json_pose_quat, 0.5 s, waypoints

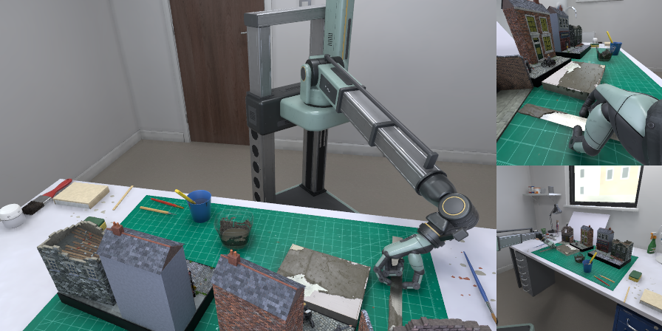R 809 -411 743, 34 -42 -84, -78 -63 -1, 11, tips 18 28 107, 18 65 108, 6 43 66, -10 41 57. Camera 1127 -962 1413, -77 41 -50, 50 87 -5
{"arm": {"position": [0.809, -0.411, 0.743], "rotation": [0.118, 0.866, -0.414, 0.255], "gripper": 0.011, "thumb": [0.018, 0.028, 0.107], "index": [0.018, 0.065, 0.108], "middle": [0.006, 0.043, 0.066], "ring": [-0.010, 0.041, 0.057]}}

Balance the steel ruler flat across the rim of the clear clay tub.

{"arm": {"position": [0.773, -0.419, 0.790], "rotation": [0.134, 0.861, -0.391, 0.295], "gripper": 0.000, "thumb": [0.017, 0.030, 0.105], "index": [0.018, 0.059, 0.106], "middle": [0.006, 0.045, 0.065], "ring": [-0.010, 0.042, 0.057]}}
